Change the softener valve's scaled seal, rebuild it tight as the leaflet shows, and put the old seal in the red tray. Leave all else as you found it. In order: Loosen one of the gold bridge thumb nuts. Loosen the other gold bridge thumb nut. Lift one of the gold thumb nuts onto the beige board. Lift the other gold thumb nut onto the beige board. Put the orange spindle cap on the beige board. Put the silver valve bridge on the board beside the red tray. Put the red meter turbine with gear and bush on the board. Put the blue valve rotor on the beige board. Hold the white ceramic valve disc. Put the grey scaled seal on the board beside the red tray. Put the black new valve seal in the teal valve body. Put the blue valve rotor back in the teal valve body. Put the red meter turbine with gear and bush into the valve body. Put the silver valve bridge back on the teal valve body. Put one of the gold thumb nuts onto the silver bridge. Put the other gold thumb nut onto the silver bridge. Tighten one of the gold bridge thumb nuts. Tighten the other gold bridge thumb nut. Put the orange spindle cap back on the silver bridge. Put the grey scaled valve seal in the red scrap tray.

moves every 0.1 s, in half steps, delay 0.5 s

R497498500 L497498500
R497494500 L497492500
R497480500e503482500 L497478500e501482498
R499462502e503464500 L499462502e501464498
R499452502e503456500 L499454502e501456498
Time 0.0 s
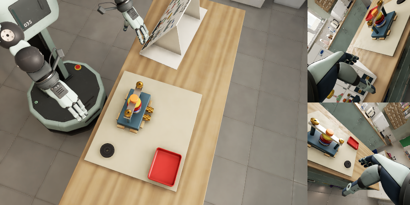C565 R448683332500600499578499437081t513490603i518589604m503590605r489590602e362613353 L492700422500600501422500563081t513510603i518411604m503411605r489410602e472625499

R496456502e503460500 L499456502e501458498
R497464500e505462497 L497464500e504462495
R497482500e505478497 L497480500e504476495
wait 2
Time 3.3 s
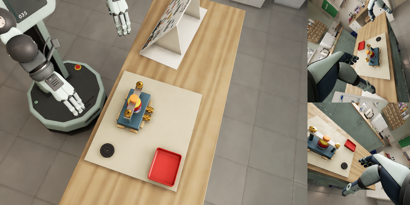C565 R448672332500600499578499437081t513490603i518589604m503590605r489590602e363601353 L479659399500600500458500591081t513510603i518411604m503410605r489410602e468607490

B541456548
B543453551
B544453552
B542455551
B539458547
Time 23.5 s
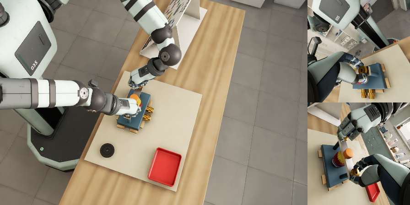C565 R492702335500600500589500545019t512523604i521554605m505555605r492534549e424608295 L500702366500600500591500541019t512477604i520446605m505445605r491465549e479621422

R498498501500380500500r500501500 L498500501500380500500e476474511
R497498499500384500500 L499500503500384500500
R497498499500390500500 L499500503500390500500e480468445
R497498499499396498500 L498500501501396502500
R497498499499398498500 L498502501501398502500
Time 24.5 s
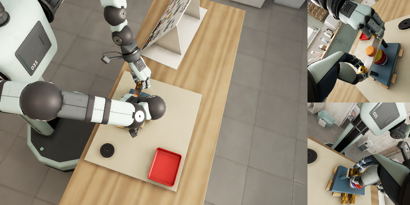C565 R491702336501600500413500550019t513523604i521554606m505555605r492536547e449629315 L500702366499600499417500556019t513477604i520445605m505445605r491464547e466605426

R498498501500498500500
hold
Rt502516495i498491497m500492497 Lt501484495i499510497m500507497
R497498499499504498500t501506499i499497499m500497499 L498502501500502500500t500495499i500503499m500503499
Rt500499500i500501500m500501500 Lt500501500i500499500m500499500
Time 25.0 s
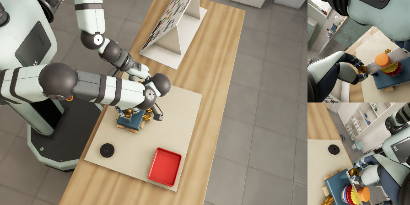C565 R491702336500600501400500490019t512523604i521554606m505555605r492536547e452631326 L500702366500600499400500496019t513477604i520445605m505445605r491464547e459604408

R498498501499504498500 L497500502500504500500
R498498501500506500500i500501500 L498500501501506502500i499499500m500499500e510506510
R498496501500514500500t500499500m500501500 L498498501500514500500t500501500m500499500
R498494501500528500500t500497500i500502500m500502500 L498496501500526500500t500503500i500497500m500497500
R496492500500552500500t500494500i500508499m500506499r500499502 L498494501500550500500t499507500i500492500m500493500r500501502
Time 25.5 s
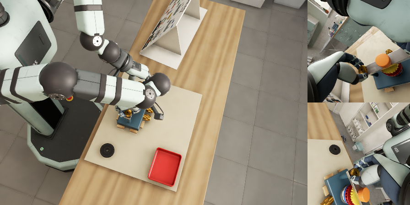C565 R491702336500600500400500490022t512522604i521555606m505556606r492536547e452631326 L500702366500600499400500497022t513479604i521444605m505444605r491464547e459604408

R497492502500574500500m500507499r500499504 L498492501500574500500t499506500m500494500r500502505
R497494502498590501500i499505500m500504500r500498505 L498492501497592499500t500503500i500496500r500502506
R497496502498600501500i499501500r500499505 L498494501497600499500r500501505
R498498501500604500500t501499500r500500504 L498496501499604498500i500501500r500500504
R498500501500606500500 L499498498499608498500
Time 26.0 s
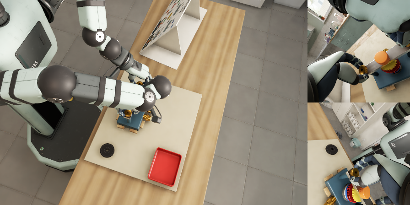C565 R491701336500600500401500513029t512518604i521559606m505560605r492535548e451630321 L500702366500600500402500519030t513482604i520440606m505440605r491464547e462604415

R496500500500606500500 L499498498499608498500
R496498500500606500500r500500501 L498498501499608498500
R497498499500606500500e442464450 L498498501499610498500
R498498501500606500500 L497498499499608498500
R498498501499608498500 L497498499500608500500
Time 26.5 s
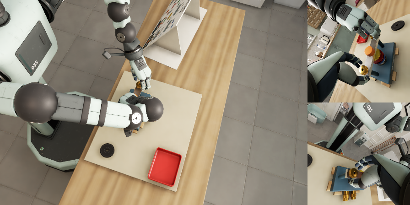C565 R492701336500600500451500587036t512515604i520564605m505564605r492534555e442622304 L500701366500600500455500589036t513485604i520436606m505436605r491466555e470611442

R498500501499608498500 L498498501500608500500
R498500501498608501500 L498498501500610500500
R498498501498608501500 L497500502500608500500
R498498501497606499500e502466565 L497500502500606500500
R498498501499604498500 L497498502500604500500
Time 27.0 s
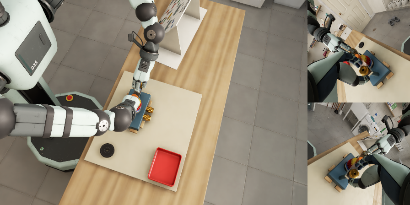C565 R491701336500600500546500589036t513515604i520564605m505564605r492534555e427612293 L500701366500600500551500586036t513485604i520436606m505436605r491466555e477618436

R499500503499604498500 L497500502500604500500
R501502502497602499500 L497502502500602500500
R501504502498592501500 L497506502499590498500e466510420
R499506503500578500500 L497508502501574497500
R497506502499550498500 L496504500502548499500e483512461
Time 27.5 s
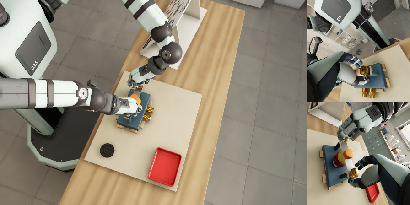C565 R491701335500600500600500510036t513515604i520564605m505564605r492534555e424602306 L501700366500600499600500504036t513485604i520436606m505436605r491466555e477624411

R498502501499520498500
hold
L498500501
Rt500501500m500499500 L498500501500500500500i500502499
Rt500504500i500496500m500496500 Lt500496500i500505499m500504500
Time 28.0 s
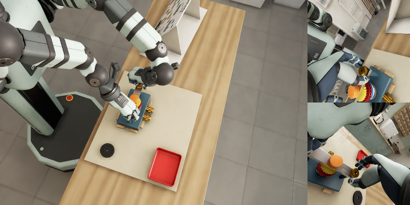C565 R491702336500600500580500440036t513515604i520564605m505564605r492534555e430602331 L500701366500600500576500435036t513485604i520436606m505436605r491466555e470626393

R498500501500498500500t500505500m500495500 L497500502500498500500t500495500i500505500m500505500
R498500501i500496500m500495500 L496500500500496500500
R498500501501496502500t500504500i500496500m500495500 L497500499499496498500t499496500i500504500m500505500
Rt500504500i500496500m500495500 Lt499496500i500505500m500505500
R497498499500498500500i500496500m500495500 L498498501500498500500i500505500m500505500
R496498500499498498500t500499500i500496500m500499499 L498498501500496500500t500499500i500501500m500501500
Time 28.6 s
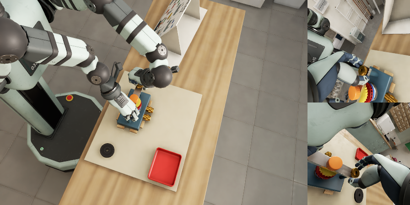C565 R491702336501600500579500439032t513517604i520562605m505562605r492534555e430603331 L500702366500600500575500434032t513483604i520440605m505438605r491466555e470627392

R497498502500496500500t500501500i500501500m500498499 Lt501491498i499504499m500504498r500500499
Rt500510498i499497499m500494498r500500499 L498498501500498500500t502482494i499508497m499508496r500500498
R498500501500498500500t501519495i499492498m500490497r500500497 L498498501500498500500t502478492i498511496m499511495
R498498501500490500500t502522492i499489497m500488495 L497498502500490500500t502480493r500500498
R497498502500480500500 L497498502500478500500t502479493i498512497m500511496r500500498
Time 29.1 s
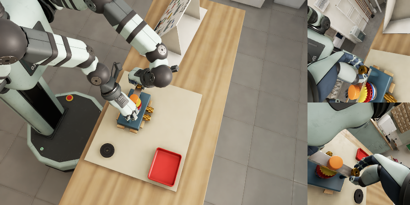C565 R491702336500600500581500441023t513521605i520556605m505556606r492534555e430602331 L500702366500600500577500436022t512479605i520444606m505444606r491466555e470627393

R498498501502454499500t502522493i499489497m499487495r500500498 L497498502500454500500r500500498
R498498501502424499500r500500498 L497496502500426500500r500500498
R497500502502406499500r500500498 L498498501500406500500
R497500502502398499500e481516389 L498498501500398500500r500500498
R497498504500394500500t501522492m501488495r500500498 L498498501500394500500
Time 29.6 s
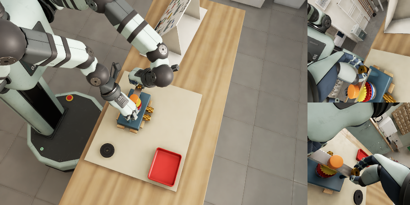C565 R491703336500600500584501446019t513523604i520555605m505555605r492534553e429602328 L500702366500600500581500441019t512477604i520445605m505445605r491466553e472627395

R497498504500390500500 L498498501500390500500t503479493r500499498
R499498503502384499500 L498498501498388501500
R497498504503382498500r500501498 L498498501498384501500
R497496504503380498500 L500498500500382500500r500499498e485478591
R498496501501378497500 L500498500500380500500
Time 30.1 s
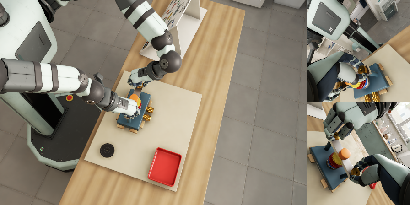C565 R492702335500600500598500519019t514523604i520555605m504555605r492534550e424604303 L500702366500600500599500514019t512477604i520446606m505445605r491466550e478623415

R498496501501380497500 L499500503500380500500
R498496501502380499500r500501499 L498500501500380500500
R497496499500382500500 L498500501500382500500
R497496499500388500500 L499500503500388500500e478466453
R497496499500394500500 L499500503500394500500e478468425
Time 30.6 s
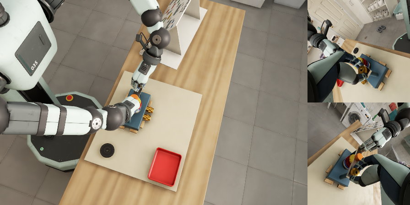C565 R492702335500600500530500595019t513523604i521554605m506555605r492535548e432615295 L500702366500600500535500594019t512477604i520446606m505445605r491464547e475616439

R497496499500398500500 L498502501503398501500
R497496499499400498500 L498502501503398501500
R497496499499410498500 L499500503503406501500
R497496499500420500500 L499500503501418502500
R497496499500446500500 L499502503500444500500
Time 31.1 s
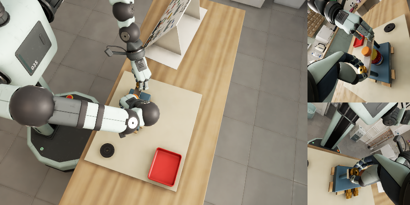C565 R492702336500600501430500571019t513523604i521555605m506555606r492536547e447627310 L500702366499600499435500576019t512477604i520445606m505445605r491464547e468607434

R497496499498476501500 L497500504502474499500
hold
hold
R497496499499504498500t502515495i498493497m499490496 Lt501485495i499508497m500507497
R497496499499506498500t501505499i499498499m500497499 L499502503500502500500t500496499i500502499m500502499
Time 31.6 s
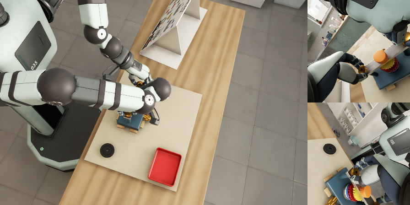C565 R491702336500600501400500495019t513523604i521555605m506555606r492536547e452632325 L500702366500600499400500503019t513477604i520445606m505445605r491464547e459604409

Rt500499500i500501500m501500500 L499502503500504500500t500501500i500499500m500499500
R497494499500508500500m500501500 L498500501501506502500
R497494499500516500500i500501500 L498498501501514502500i499499500m500499500e513504518
R497494499500528500500t500499500i500501500m500500499 L498496501500526500500t499500500m500499500
R497494502500552500500t501497500i500503500m500502499 L498494501500550500500t499503500i500497500m500497500
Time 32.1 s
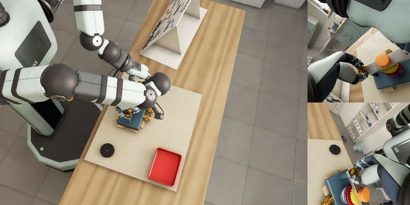C565 R491702336500600500401500490020t512523604i520555605m505556606r492536547e452632325 L500702366500600500400500497020t513478604i520445605m505445605r491464547e459604408

R497492502498576501500t501493500i500506500m500507499r500499503 L497492499498574501500t499507500i500492500m500493500r500501503
R497494504498590501500t500494500i500506500m500508499r500498505 L497494499497592499500t499507500r500502505
R497496502500598500500m500504500r500498506 L498494501499600498500t500503500i500496500r500502506
R498498501500604500500t500499500r500499505 L498496501499604498500r500501505
R498498501500606500500m500499500r500500504 L497498499497608499500t500499500i500501500r500500504
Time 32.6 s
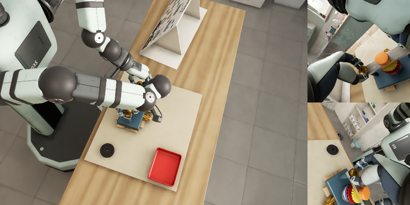C565 R492701336500600500400500506024t512521604i520557605m506558606r492536547e451631320 L500702366500600500401500512024t514480604i520443606m505443605r491464547e461603415

R496500500500606500500m500499500 L499498498497610499500
R496500500500608500500e443458443 L500498500499610498500
R497498499500608500500 L498498501499610498500
R497498499500606500500 L497498499499608498500
R498498501498606501500 L498498501500608500500
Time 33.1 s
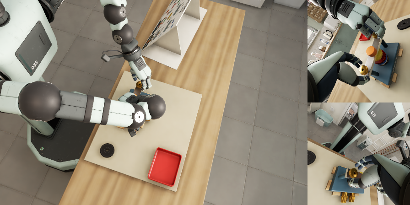C565 R492701336500600500442500581037t513515604i520564605m506565605r492534553e442623304 L500701366500600500446499584037t513486604i520436606m505437605r491466554e470610442

R498498501497606499500 L498498501500608500500
R498500501497608499500 L498498501500608500500
R498500501499608498500 L497498502500608500500
R499498503499606498500e503468567 L497500502500606500500
R499498503497604499500 L497500502500604500500
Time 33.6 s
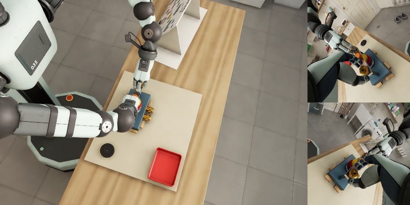C565 R491701335499600501538500593036t513515604i520564605m506564605r492534555e427611294 L500701366500600500543500590036t513485604i520436606m505436605r491466555e477618435

R499500503498604501500 L497500502499604498500
R499500503500604500500 L497502502499602498500
R501502502499592498500 L496504500502590499500
R500506500497578499500i499500500 L496508500502574499500
R498508501500550500500 L497506499500548500500
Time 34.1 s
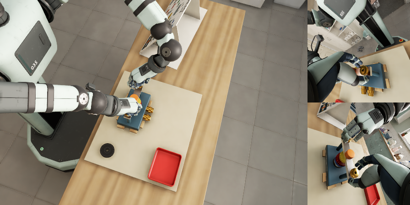C565 R491701336500600500598500519036t513515604i520564605m506564605r492534555e424601308 L501700366500600499599500513036t513485604i520436606m505436605r491466555e478624410

R498504501500520500500 L498502501500520500500
hold
hold
Rt500501500i500499500m500499500 Lt500499500i500502500
R498498501500498500500t500504500i500496500m500495500 L497498499499496498500t500496500i500505500m500504500
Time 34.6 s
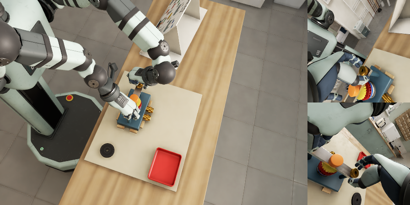C565 R491702336500600500581500442036t513515604i520564605m506564605r492534555e430602332 L500702366500600500577500437036t513485604i520436606m505436605r491466555e470627393

R498498501500496500500t500505500i500495500m500495500 Lt500495500i500506500m500505500
Rt500505500i500495500m500495500 L498498501500496500500t500495500i500506500
R498500501500498500500t500504500i500495500m500495500 L497500502t500496500i500506500m500505500
R498500501500498500500t500504500i500495500m500495500 L497500502500496500500t500496500i500506500m500505500
R498498501500496500500t500504500i500495500m500494500 Lt500498500i500502499m500505500
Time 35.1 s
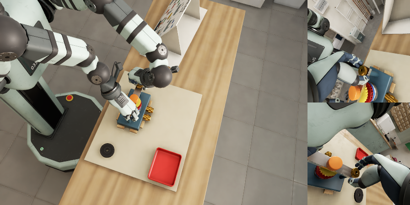C565 R491702336500600500579500439034t513516604i520563605m506562605r492534555e430602332 L500702366500600500575500434033t513484605i520439606m505437605r491466555e470627392

Rt499500500i500499500m500499500 L497498499500498500500t500499500i500503499m500501500
R497500502500498500500t500509498i500496499m499495498 L497498499500498500500t501491498i499507498m500503499r500500499
R497500502500496500500t501517495i499492497m499492496r500500497 L498500501500496500500t501482495i498511497m500507497r500500497
R497500502500486500500t502523492i499489496m499488495 L498500501500486500500t502477492i498514496m499511495
R496498500500472500500 L498498501500472500500
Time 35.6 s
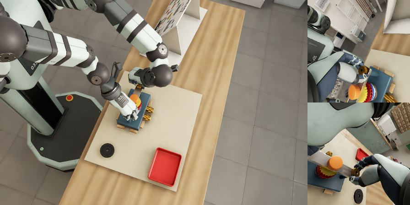C565 R492702336500600500581500441022t513521605i520556606m506556606r492534555e430602332 L500702366500600500577500436022t513480605i520445606m505444605r491466555e471627393

R497498499502446499500t501518494m500489496r500500498 L498498501500446500500i498514496r500500498
R498498501502420499500t500515496i498491498m501491497r500500498 L498498501500420500500r500500498
R497498502502402499500i498492498r500500498 L498498501500402500500i497514495r500500498
R497498502502396499500r500500498 L498498501500396500500t504478492r500499498
R498498501502392499500r500500498 L498498501500394500500
